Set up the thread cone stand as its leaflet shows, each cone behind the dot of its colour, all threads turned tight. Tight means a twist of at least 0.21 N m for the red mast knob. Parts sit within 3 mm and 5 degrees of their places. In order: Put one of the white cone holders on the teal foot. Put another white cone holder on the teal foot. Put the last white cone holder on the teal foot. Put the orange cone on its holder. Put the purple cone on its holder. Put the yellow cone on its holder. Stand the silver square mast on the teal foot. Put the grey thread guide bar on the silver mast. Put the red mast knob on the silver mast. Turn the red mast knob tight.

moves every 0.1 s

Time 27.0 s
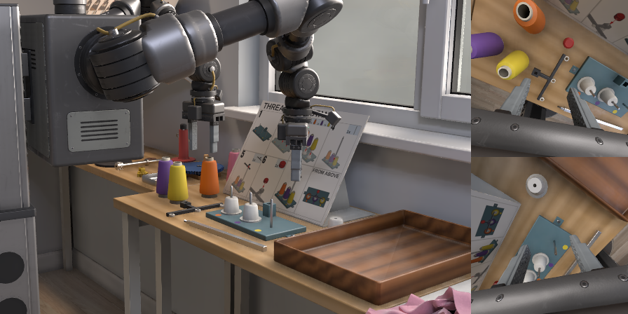C511 R539594627500600500485499401064e536494573 L479588687500600500579500439059e437493723

R551526499500515499500
R548529499501515499500
R536529499501512499500
R521525500501508499500
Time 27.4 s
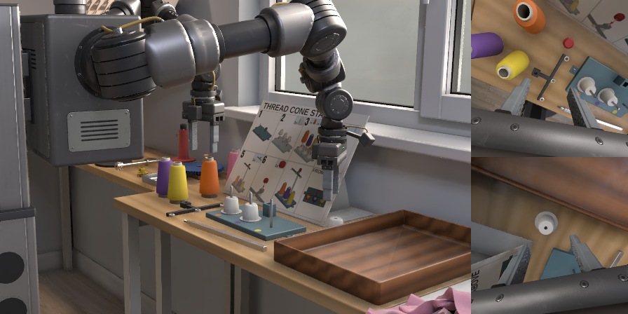C511 R558605626500600500465500406064e538506575 L479588687500600500579500439059e437493723

R508515502500505500500
R502506501
hold
hold
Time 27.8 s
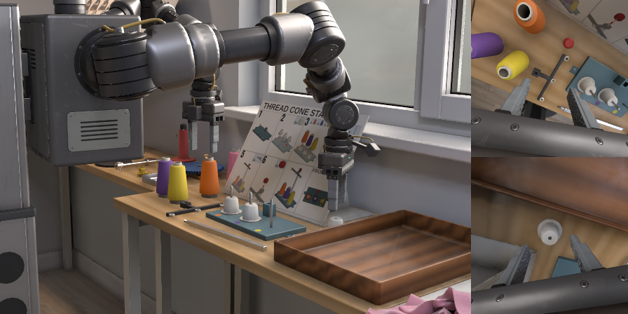C511 R560609627500600499461499408064e538510576 L479588687500600500579500439059e437493723

hold
R500508500
R499518501
R499528500
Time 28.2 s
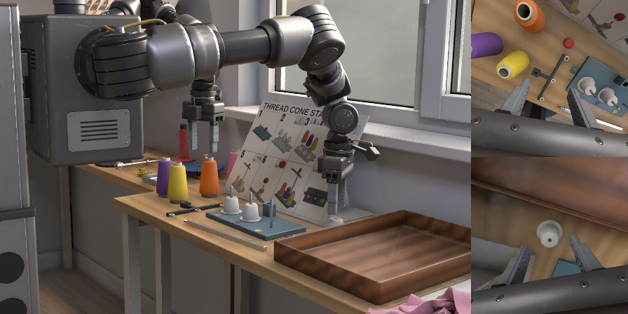C511 R560613627500600500461499408064e538513577 L479588687500600500579500439059e437493723

R499531500501499499500
R500527500
R500518500
R500509500
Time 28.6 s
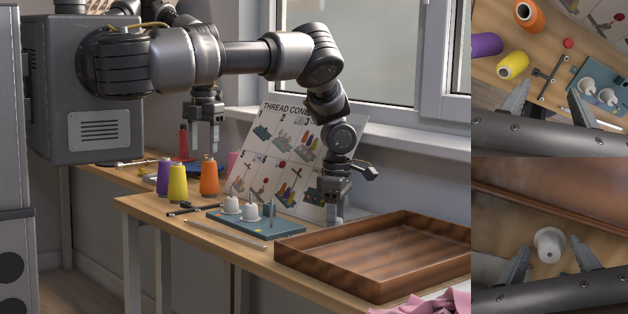C511 R560624627500600500462500408064e538520578 L479588687500600500579500439059e437493723

hold
hold
R500500500500500500460
R500500500500501500460
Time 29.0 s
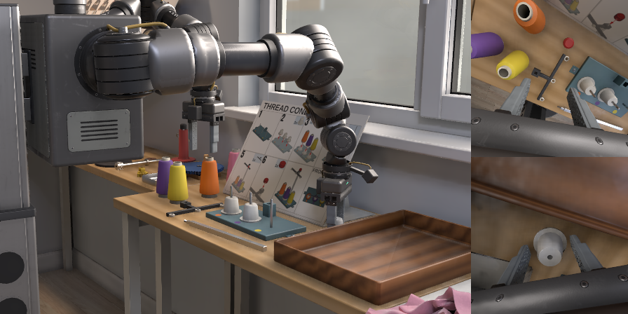C511 R560624627501600500462501408061e538521578 L479588687500600500579500439059e437493723

R500500500500500500460
R500499500500500500460
R500499499500500500461
hold
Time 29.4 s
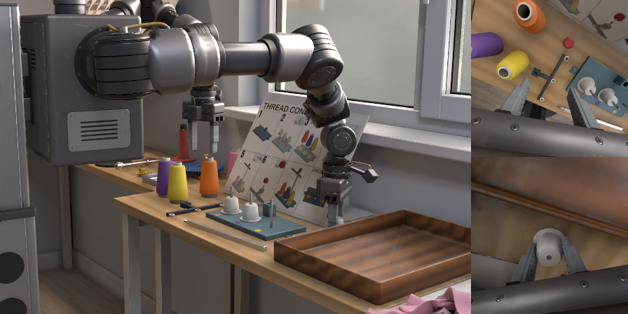C511 R560624627501600500461500408038e538521578 L479588687500600500579500439059e437493723

R500499500
R499493501
R497484500
R489471500
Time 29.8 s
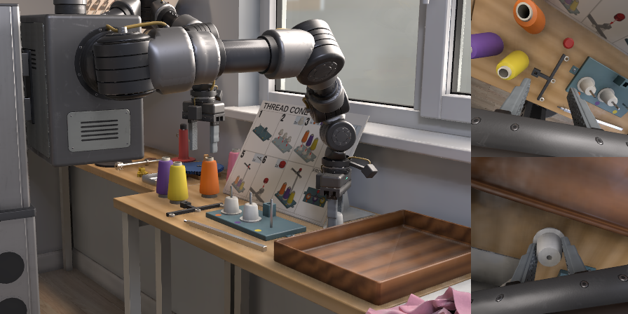C511 R559620627501600500461501408038e539519577 L479588687500600500579500439059e437493723

R478463501 L499499499
R466464502
R457469502
R452474503e495475500
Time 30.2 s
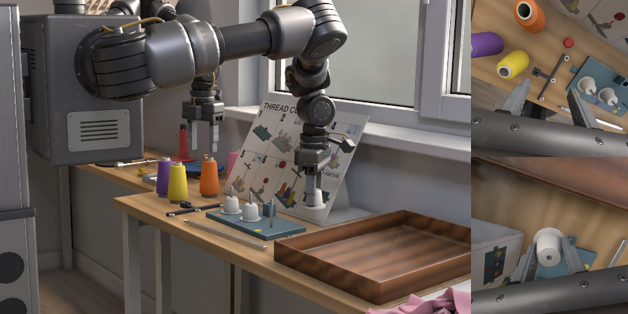C511 R545606628501600501461501408038e539507574 L479588687500600500579500439059e437493723

R451476504
R450481503
R452487503
R466499502
